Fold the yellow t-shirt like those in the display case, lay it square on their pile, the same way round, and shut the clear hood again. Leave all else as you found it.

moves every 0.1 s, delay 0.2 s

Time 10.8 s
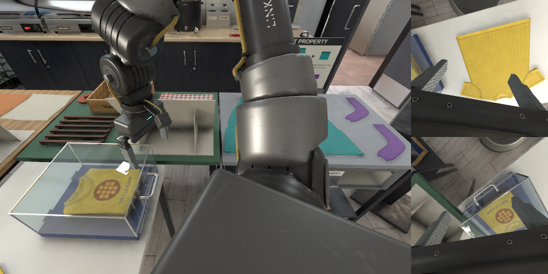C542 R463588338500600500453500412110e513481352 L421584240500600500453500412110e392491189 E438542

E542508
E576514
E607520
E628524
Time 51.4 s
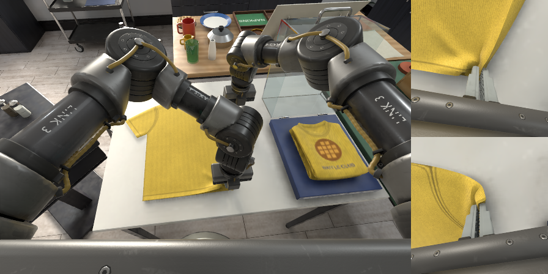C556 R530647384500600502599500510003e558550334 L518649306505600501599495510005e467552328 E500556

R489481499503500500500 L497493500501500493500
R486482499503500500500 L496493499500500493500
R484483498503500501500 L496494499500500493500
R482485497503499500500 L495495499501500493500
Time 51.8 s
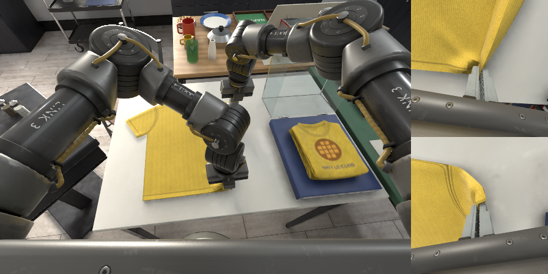C556 R526638384499600507599500510003e561544334 L517647306515599502598485510005e460552330 E500556

R481487497503500500500 L495495499501500494500
R479488498503500500500 L494495499501500494500
R479489498503500501500 L494495499500500493500
R477491497503500501500 L494496499500500493500
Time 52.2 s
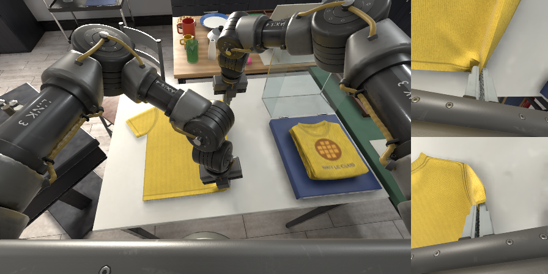C556 R518632383499599512599500510003e559540334 L515644306524597503597476510005e451552332 E500556

R476492497503500500500 L493497500501500493500
R476494497503500500500 L493497500501500493500
R476496497504500500500 L493498499501500494500
R475498497504500500500 L494499499500500494500
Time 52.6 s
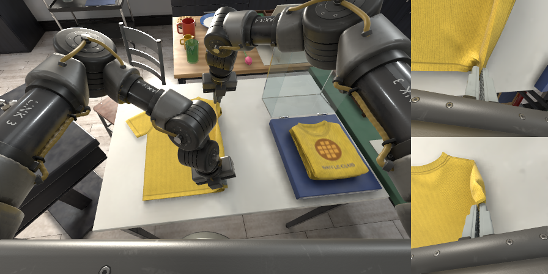C556 R509629382498599516599500510003e554537333 L513643306533594504594466509005e442554333 E500556

R475500497503499501500 L494499499500500493500
R476502498503500501500 L493499500501500493500
R475503497503500500500 L493500499501500493500
R476505497504500500500 L494501499501500493500
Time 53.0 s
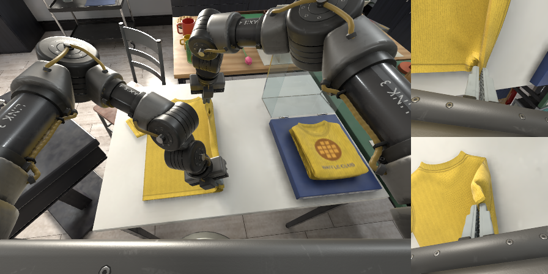C556 R498628381497598520599501511003e547538332 L510642306542591504590458509005e432558333 E500556

R478507497504500500500 L494502499500500493500
R479509497503500501500 L494502499500500493500
R480510498503500501500 L495502499501500493500
R482512498504500500500 L495502499501500493500
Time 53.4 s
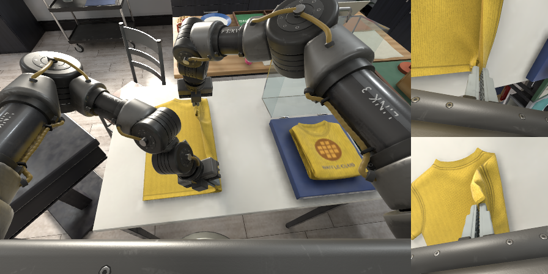C556 R489630379497597525599500510003e539540330 L507642305551586505586449509005e421564332 E500556

R483514497504500500500 L495503499501500493500
R485514498504500500500 L496504499500500493500
R488515498503500501500 L497504500500500493500
R490516499503500501500 L498504500501500493500
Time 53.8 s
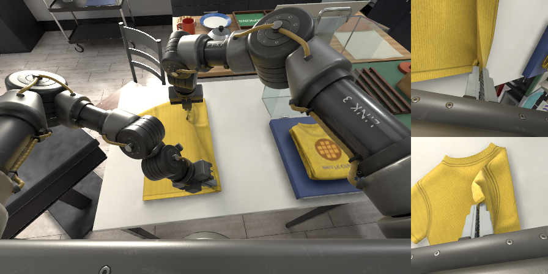C556 R482635378497596529599500510003e532545328 L505643305558581506581442508005e409572327 E500556

R493516499504500500500 L498504500501500494500
R495515499503500500500e497518498 L498504500501500494500
R496513499503500500500e500516498 L499503500501500495500
R499511500e500514499 L499503500500500496500
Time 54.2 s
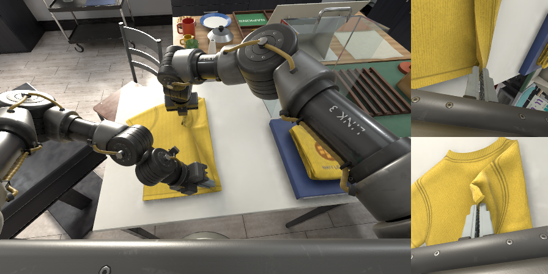C556 R477642378496594535599500510003e528550327 L504645305566575507575434507005e400580321 E500556

R499507500e501510499 L500502500500500497500
R500504500e502504499
Re501500499
R500500500501500500500
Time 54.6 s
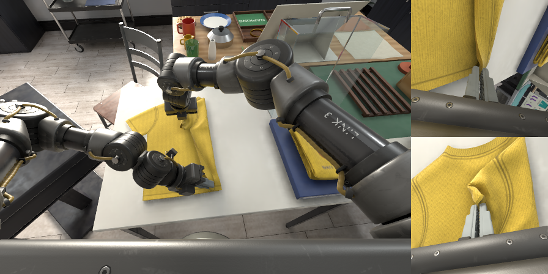C556 R476646378496593536599500510003e528556326 L504646305570571507571430507005e394584317 E500556

hold
hold
R502500500500500500513 L503498500500500500510
R504499500500500500530 L505495500500500500525
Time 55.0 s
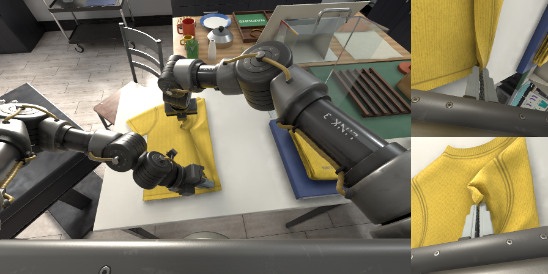C556 R476647378496593537599500510003e528557327 L504647305570571507571430507005e394585317 E500556

R506499500 L506494500e507495506
R507500501500500500533 L506494500500500500540e507494506
R506500501 L506494500e507494506
R505500500 L505495501e506495505
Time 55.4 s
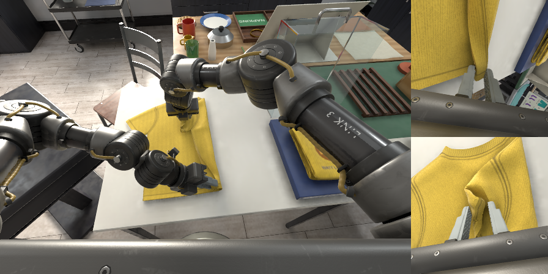C556 R478647378496593537599500510038e530556327 L506645305570571507571430507026e396584318 E500556

L503497501
hold
hold
R500500500
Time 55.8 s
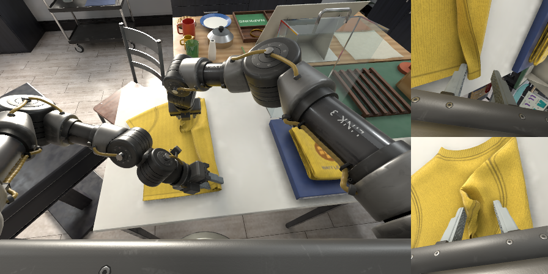C556 R480647378496593537599500510050e532556328 L507643305570571507571430507045e398582320 E500556

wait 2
R498500500500499501500 L498500499500500502500
R495499499500499502500 L495500499500500505500
R491499499501499503500 L491501499499500509500
R488498499501498504500 L488501498498500512500
R485498498501497505500 L485501497498500515500
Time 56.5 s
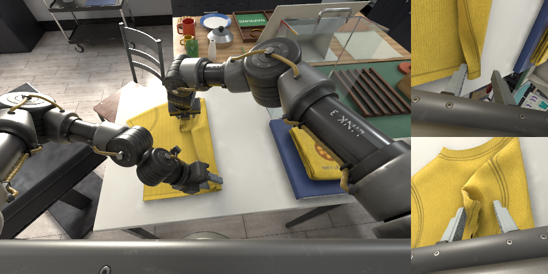C556 R479647378495593537599501511050e532556328 L506643305568573507573432507045e400580321 E500556

R483498498502497506500 L483501498498500517500
R482498498502497508500 L480502498498500518500
R482498498501497509497 L479503498498500519500
R482498498501496509500 L477503497498500519500e540464511
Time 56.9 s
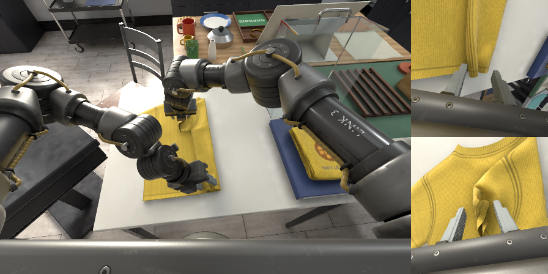C556 R474646377489592538599506514050e532557328 L501644304555583505583445509045e410567329 E500556

R482498498501495510500 L476502498498500520500e538467510
R483497498501495510500 L477500498498500518500e533473505
R482496497501496510497 L478498499498500516497
R481496496501496510500 L478495499499500514497
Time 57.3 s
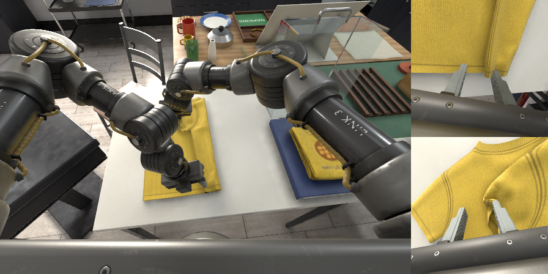C556 R466645377476589539596518519047e536558329 L492645304531595503594468510045e424553333 E500556

R482494496501495510500 L478493500499500512500
R484492496501495508500 L478490501499501510500
R487489494500497506495 L478489502499501509500
R494482491499500502500 L476485505
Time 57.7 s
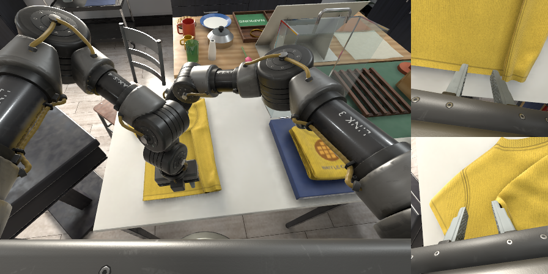C556 R457644375459583538591533527044e540561330 L482643304508600501599492511042e432545334 E500556

R500476488498501497500 L475482508
R503475488497502495500 L475481508
R502478488497502495497 L478484507
R503483491497502496500 L484488506
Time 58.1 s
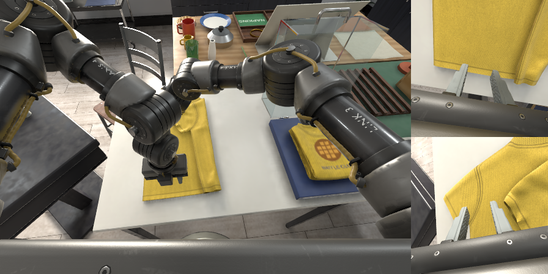C556 R455637372456582536589536528039e541557331 L472637306500600501600499510042e427538333 E500556

R502487494498501497500 L490492504
R502494497 L495496503
hold
L500500500
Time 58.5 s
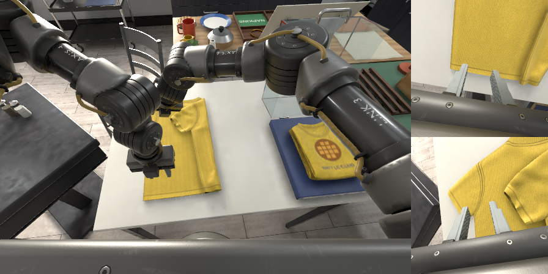C556 R456629368461585534591532524036e540550331 L465632308501600500600499510042e417532332 E500556

hold
B500500501
B500500511
R500500500 B500500528
